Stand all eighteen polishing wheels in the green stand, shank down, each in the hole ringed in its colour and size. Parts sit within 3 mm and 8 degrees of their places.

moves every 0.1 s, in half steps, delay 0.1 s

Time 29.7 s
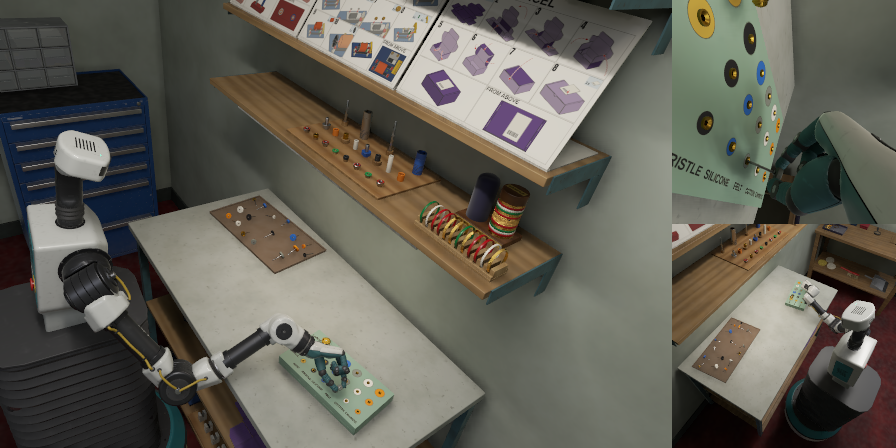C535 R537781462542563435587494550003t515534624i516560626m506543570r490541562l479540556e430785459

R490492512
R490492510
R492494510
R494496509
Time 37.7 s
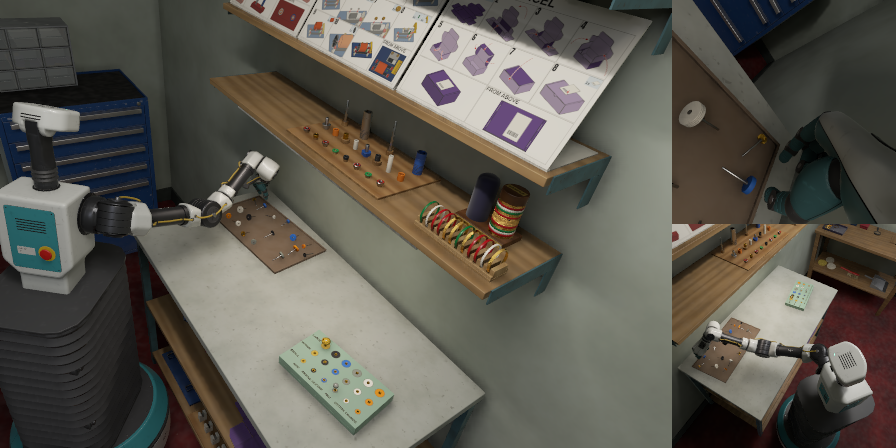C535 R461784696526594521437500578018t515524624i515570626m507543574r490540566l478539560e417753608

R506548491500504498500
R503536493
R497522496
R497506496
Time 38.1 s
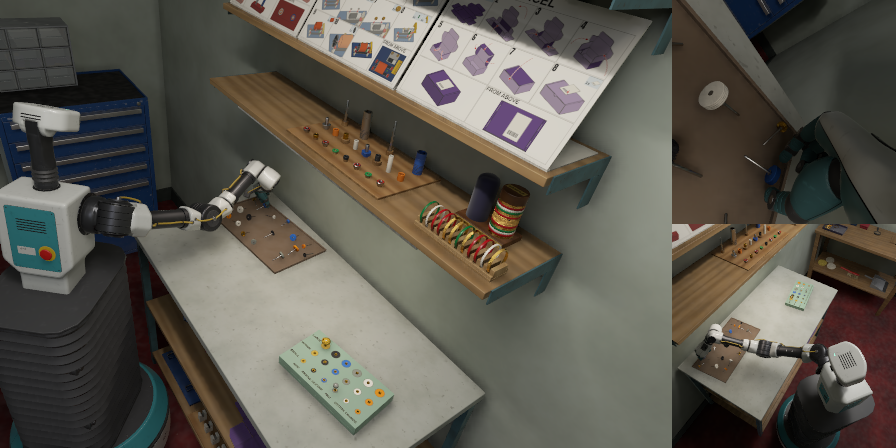C535 R463793695527594521439500579018t515524624i515570626m507543574r490540566l478539560e417755606

hold
hold
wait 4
R495494497
hold
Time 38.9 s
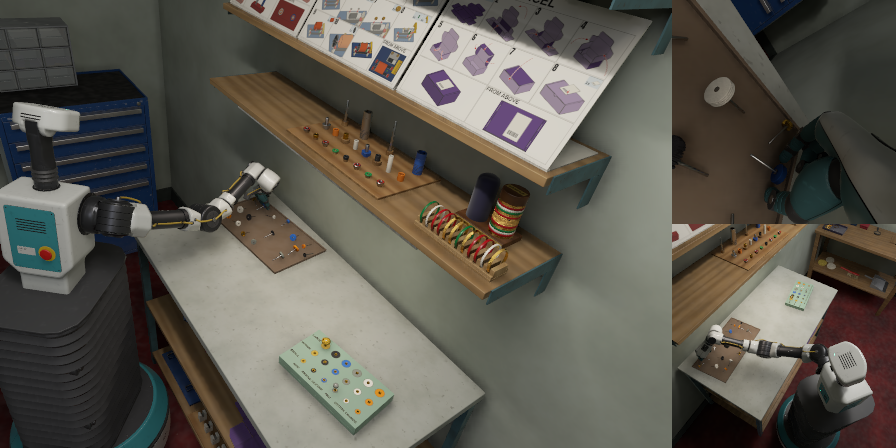C535 R463794695527594521439500579018t515524624i515570626m507543574r490540566l478539560e417756606

hold
hold
Rt500505500i500493500
hold
Rt500505500i501493500
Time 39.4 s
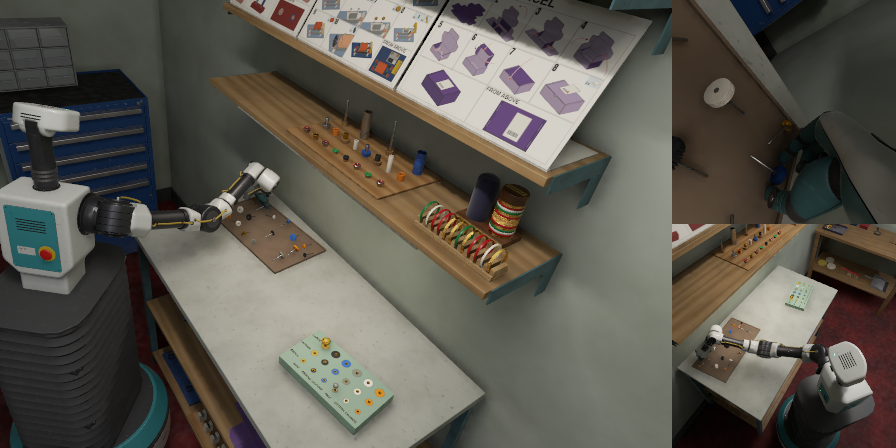C535 R463794695527594521439500579012t515527624i515565626m507543574r490540566l478539560e417756606

Rt500505500i501493500
Ri501493500
Rt500503499i500495498
Rt501505498i501494497m500500497r500500498l500500498
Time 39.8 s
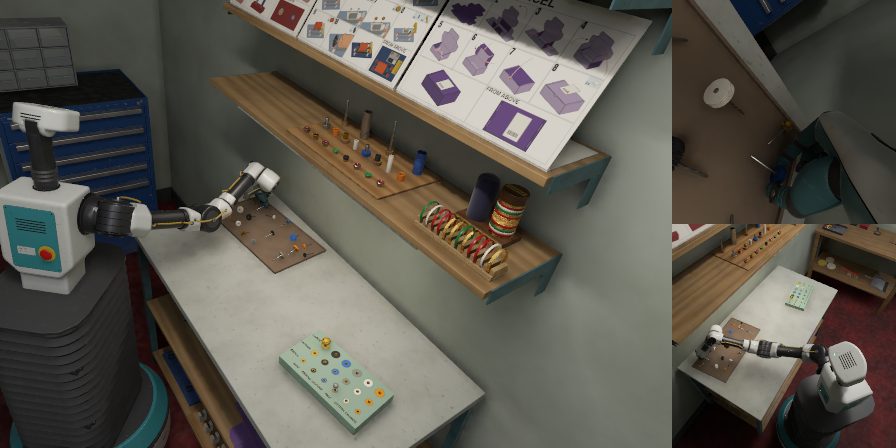C535 R463794695527594521439500579009t515529625i515562627m507543574r490540566l478539560e417756606

Rr500500497l501500497
R499482496502498500500i501496499m500500497r500500497
R503458495506498499500t500505499m500500497r500500497l501501497
R514434491516492491500
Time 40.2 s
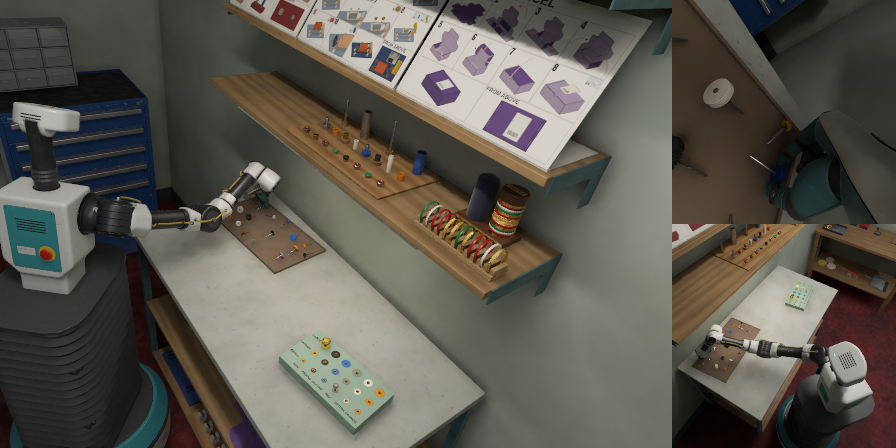C535 R463793695527594522438500579008t516529624i516562626m507544571r490540563l479539557e417756606

R531422480533480481500
R531424471543468471500m500500498r500501499l500500499
R516434466548462466500
R482448469544456467500
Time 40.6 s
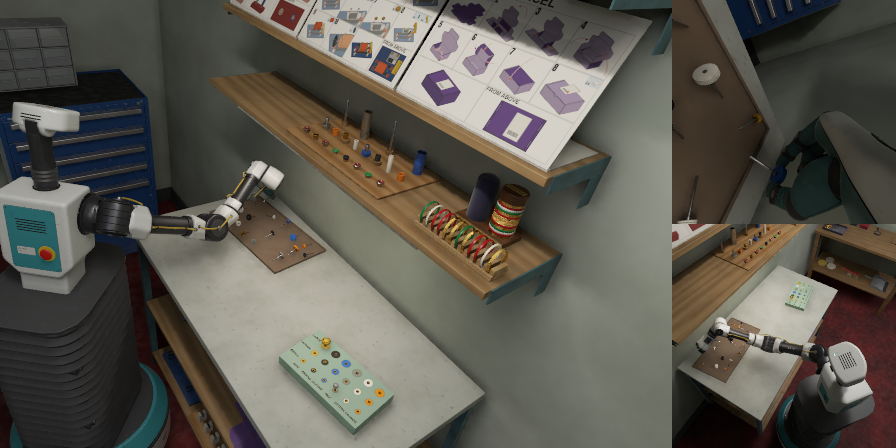C535 R469777692536579550425493565009t515529624i516562626m507544568r491541561l479540555e427760591

R451456469540452467500
R433464473533454473500
R430476475524462479500
R447486482514474489500
